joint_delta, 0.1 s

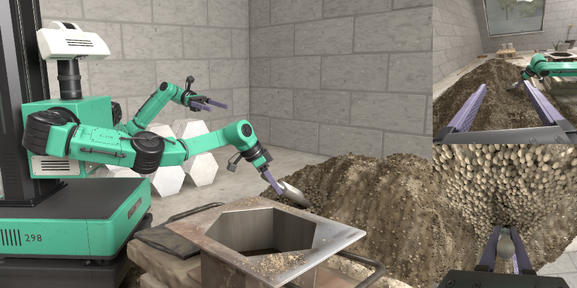R joints 71 -11 -66 44 40 -66 42, 663 75 240, 51 17 -84, -20 98 7, 21. L joints -17 51 57 124 112 -66 152, 453 340 474, 78 -61 -17, -62 -79 0, 80. Torso joints 55. Camera 581 -1072 633, -9 97 -21, 100 9 -3

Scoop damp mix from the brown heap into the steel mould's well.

R483519502540482491515479 L501501499499500500500500
